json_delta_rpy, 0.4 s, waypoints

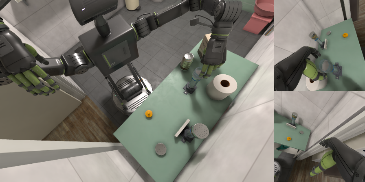R 276 -256 451, 0 0 -100, 100 0 0, 96, tips 15 -12 123, 21 106 124, 4 106 125, -13 107 122, -28 104 102. L 465 284 226, 1 0 -100, -72 69 -1, 66, tips 15 -6 125, 23 -87 125, 6 -87 125, -9 -40 66, -21 -39 60. Camera 615 -92 743, -40 10 -91, 52 84 -14

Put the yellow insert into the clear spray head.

{"right": {"position": {"x": -0.1, "y": 0.0, "z": 0.0}}, "left": {"position": {"x": -0.4, "y": -24.9, "z": -0.5}, "grip": 0.44, "thumb": {"thumb_x": 0.0, "thumb_y": -11.0, "thumb_z": 0.0}, "index": {"index_x": 0.0, "index_y": 12.0, "index_z": 0.0}, "middle": {"middle_x": 0.2, "middle_y": 14.0, "middle_z": 0.1}, "ring": {"ring_x": 0.0, "ring_y": -0.1, "ring_z": 0.2}, "little": {"little_x": 0.3, "little_y": 0.1, "little_z": 0.3}}}
